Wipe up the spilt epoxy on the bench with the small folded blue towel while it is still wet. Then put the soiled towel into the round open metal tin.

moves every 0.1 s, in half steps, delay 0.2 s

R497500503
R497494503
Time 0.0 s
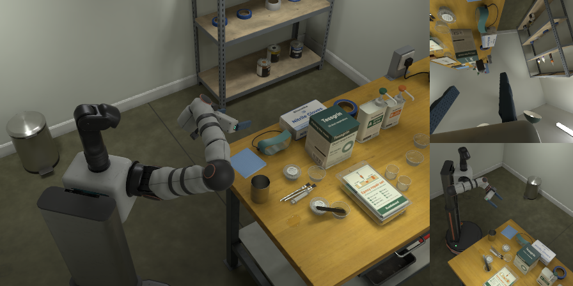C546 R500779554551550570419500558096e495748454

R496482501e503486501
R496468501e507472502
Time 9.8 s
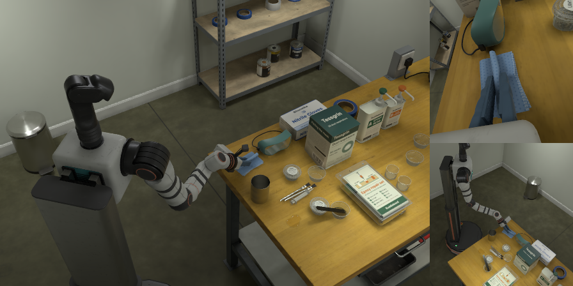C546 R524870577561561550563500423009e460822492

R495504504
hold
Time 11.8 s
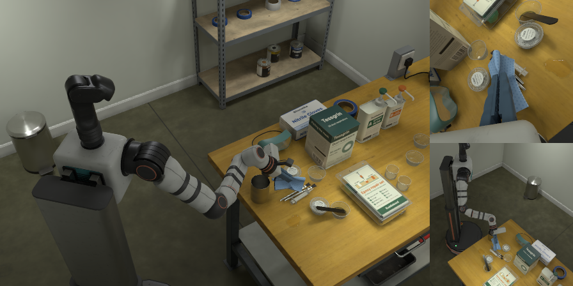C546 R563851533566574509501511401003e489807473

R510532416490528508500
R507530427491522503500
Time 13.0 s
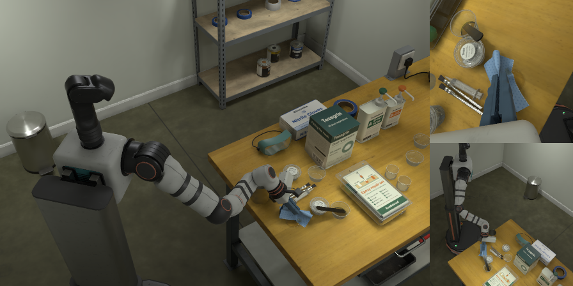C546 R567863507559579484473501404003e493802464

R496524501499502498500
R496522499
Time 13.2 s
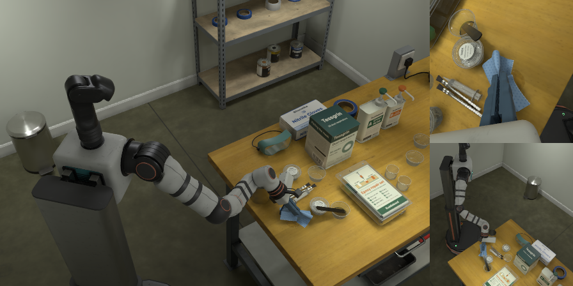C546 R567865506559579483473500404003e492803465

R497520499
R497516497
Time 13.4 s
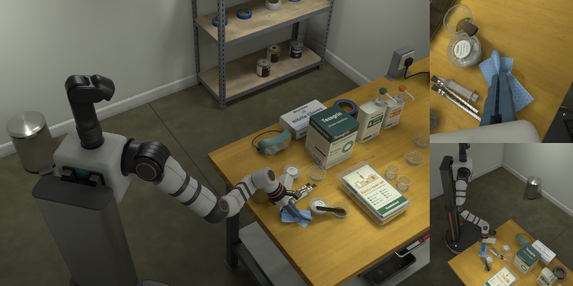C546 R567868506559579483472500404003e490806467

R496508495
R495506491
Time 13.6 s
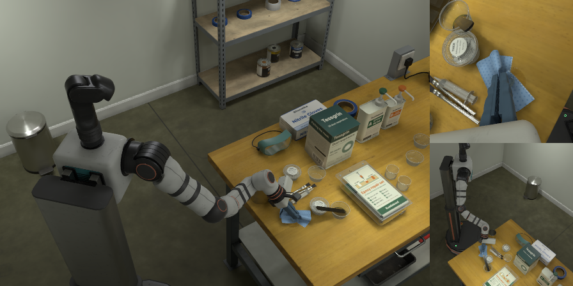C546 R567870506560579483473500404003e489807469

R494504483498502501500
R493504475497504499500
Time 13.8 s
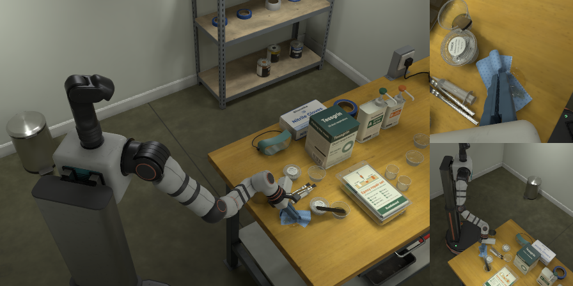C546 R567871506560578483473500404003e489807469

R494504472
R493504470498504501500
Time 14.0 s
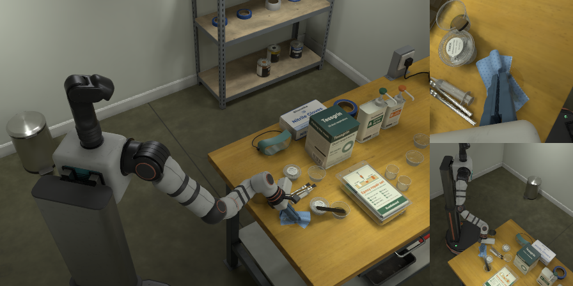C546 R566871504560578483472500404003e489807467

R493504470498506501500
R493504470497506499500
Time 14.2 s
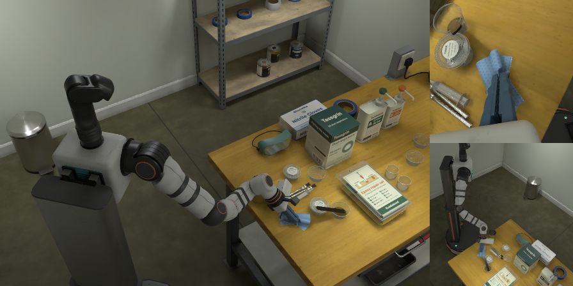C546 R566871502561577482472500404003e489806465

R493504470
R493502470498504501500
